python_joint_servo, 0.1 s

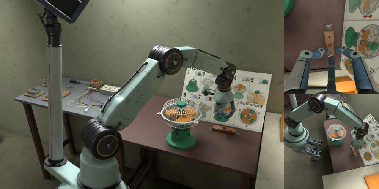R joints 17 36 69 4 58 -1, 590 -182 96, 9 -2 -100, 95 -30 9, 22, tips 0 -19 146, 17 10 147, -17 9 147. Torso joints 130. Base. Camera -505 -633 797, 66 60 -45, 65 -76 -5
arm.servo_j([0.301, 0.632, 1.204, 0.076, 1.015, -0.022])
arm.gripper.move(0.022)
arm.move_thumb(0.000, -0.019, 0.146)
arm.move_index(0.017, 0.010, 0.147)
arm.move_middle(-0.017, 0.009, 0.147)
torso.move(0.130)
base.move(0.000, 0.000, 0.000)

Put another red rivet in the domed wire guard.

arm.servo_j([0.309, 0.752, 1.036, 0.071, 1.152, -0.138])
arm.move_thumb(0.000, -0.019, 0.147)
arm.move_index(0.018, 0.009, 0.147)
